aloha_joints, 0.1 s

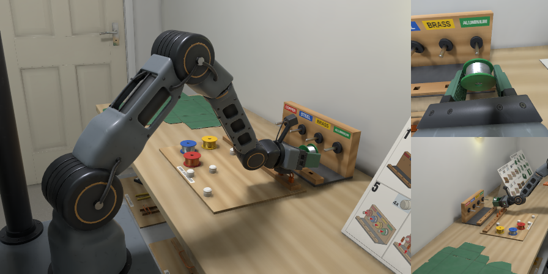R joints -15 40 107 -155 46 -22, 670 105 880, 97 -5 -23, -2 -99 14, 53. Torso joints 402. Base. Camera -4 -639 1314, 40 84 -37, 90 -43 2
[-0.263, 0.693, 1.870, -2.708, 0.801, -0.377, 0.57, 0.402, 0.000, 0.000, 0.000]

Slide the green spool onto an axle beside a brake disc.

[-0.258, 0.710, 1.834, -2.707, 0.782, -0.385, 0.46, 0.402, 0.000, 0.000, 0.000]
